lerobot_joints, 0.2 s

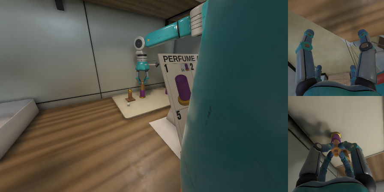R joints 57 89 -68 80 -81 76 107, 431 -585 104, -1 0 -100, 23 97 -1, 19, tips 0 -16 123, 16 0 122, 0 17 123, -16 0 123. L joints 82 43 -68 123 -89 93 6, 335 105 165, 0 0 -100, 0 -100 0, 126, tips 0 73 123, 73 0 123, 0 -73 123, -73 0 123. Torso joints 481. Base. Head -60 23. Camera 123 -80 261, 47 -79 -39, -86 -51 0
{"right_j1.pos": 56.6, "right_j2.pos": 88.7, "right_j3.pos": -68.2, "right_j4.pos": 79.7, "right_j5.pos": -80.9, "right_j6.pos": 76.4, "right_j7.pos": 106.5, "right_grip.pos": 15, "right_thumb_x.pos": 0.0, "right_thumb_y.pos": -15.6, "right_thumb_z.pos": 122.7, "right_index_x.pos": 16.2, "right_index_y.pos": 0.0, "right_index_z.pos": 122.5, "right_middle_x.pos": 0.0, "right_middle_y.pos": 16.8, "right_middle_z.pos": 122.8, "right_ring_x.pos": -16.3, "right_ring_y.pos": 0.0, "right_ring_z.pos": 122.7, "left_j1.pos": 82.0, "left_j2.pos": 43.2, "left_j3.pos": -67.8, "left_j4.pos": 122.9, "left_j5.pos": -88.7, "left_j6.pos": 92.7, "left_j7.pos": 5.9, "left_grip.pos": 100, "left_thumb_x.pos": 0.0, "left_thumb_y.pos": 72.7, "left_thumb_z.pos": 123.1, "left_index_x.pos": 72.8, "left_index_y.pos": 0.0, "left_index_z.pos": 123.1, "left_middle_x.pos": 0.0, "left_middle_y.pos": -72.8, "left_middle_z.pos": 123.1, "left_ring_x.pos": -72.8, "left_ring_y.pos": 0.0, "left_ring_z.pos": 123.1, "t1.pos": 480.8, "forward.pos": 0.0, "left.pos": 0.0, "turn_left.pos": 0.0, "pan.pos": -59.6, "tilt.pos": 22.9}

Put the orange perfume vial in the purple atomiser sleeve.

{"right_j1.pos": 56.3, "right_j2.pos": 88.6, "right_j3.pos": -68.3, "right_j4.pos": 79.9, "right_j5.pos": -81.0, "right_j6.pos": 75.9, "right_j7.pos": 106.7, "right_grip.pos": 4, "right_thumb_x.pos": 0.0, "right_thumb_y.pos": -3.0, "right_thumb_z.pos": 116.3, "right_index_x.pos": -2.5, "right_index_y.pos": 0.0, "right_index_z.pos": 112.4, "right_middle_x.pos": 0.0, "right_middle_y.pos": -2.1, "right_middle_z.pos": 112.5, "right_ring_x.pos": 2.6, "right_ring_y.pos": 0.0, "right_ring_z.pos": 112.5, "left_j1.pos": 82.0, "left_j2.pos": 43.2, "left_j3.pos": -67.7, "left_j4.pos": 123.0, "left_j5.pos": -88.7, "left_j6.pos": 92.7, "left_j7.pos": 5.9, "left_grip.pos": 100, "left_thumb_x.pos": 0.0, "left_thumb_y.pos": 72.7, "left_thumb_z.pos": 123.1, "left_index_x.pos": 72.8, "left_index_y.pos": 0.0, "left_index_z.pos": 123.1, "left_middle_x.pos": 0.0, "left_middle_y.pos": -72.8, "left_middle_z.pos": 123.1, "left_ring_x.pos": -72.8, "left_ring_y.pos": 0.0, "left_ring_z.pos": 123.1, "t1.pos": 480.8, "forward.pos": -0.2, "left.pos": 0.0, "turn_left.pos": 0.0, "pan.pos": -59.5, "tilt.pos": 22.9}
